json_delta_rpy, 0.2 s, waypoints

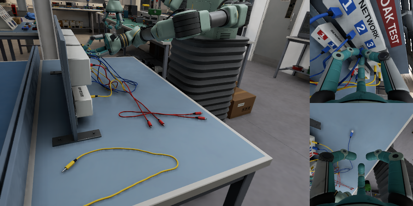R 507 -240 231, 0 0 -100, -99 13 0, 26, tips 0 -21 132, 18 10 133, -18 10 132. L 713 60 179, 97 -1 -25, 25 -1 97, 8, tips 0 9 145, 12 -7 146, -12 -7 146. Base. Camera 829 944 384, -42 -79 -46, -90 43 8

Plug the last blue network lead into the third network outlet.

{"right": {"position": {"x": 0.5, "y": 0.0, "z": -0.3}, "thumb": {"thumb_x": 0.0, "thumb_y": 0.1, "thumb_z": 0.0}, "index": {"index_x": -0.6, "index_y": -0.1, "index_z": -0.4}, "middle": {"middle_x": 0.6, "middle_y": 0.0, "middle_z": -0.1}}, "left": {"position": {"x": 5.2, "y": 1.1, "z": 0.7}, "rotation": {"roll": 0.0, "pitch": -0.5, "yaw": -0.5}, "grip": 0.00, "thumb": {"thumb_x": 0.0, "thumb_y": -9.9, "thumb_z": -5.5}, "index": {"index_x": -19.9, "index_y": 7.1, "index_z": -11.0}, "middle": {"middle_x": 20.9, "middle_y": 8.5, "middle_z": -13.0}}}
